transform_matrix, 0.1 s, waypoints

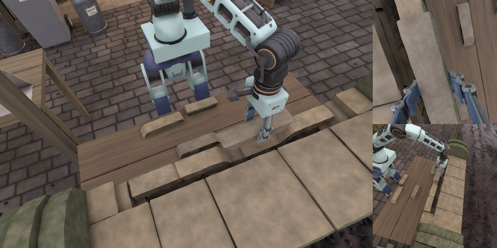R 623 77 346, 0 1 -100, -100 0 0, 59. Base. Camera 918 -203 919, -57 13 -81, 36 93 -10
matrix: -0.001 -1.000 -0.001 0.623 -1.000 0.001 0.009 0.077 -0.009 0.001 -1.000 0.346; gripper: 0.059
base: 0.000 0.000 0.000

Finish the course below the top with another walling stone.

matrix: -0.002 -1.000 0.010 0.631 -1.000 0.002 0.008 0.076 -0.008 -0.010 -1.000 0.351; gripper: 0.045
base: 0.000 0.000 -0.001
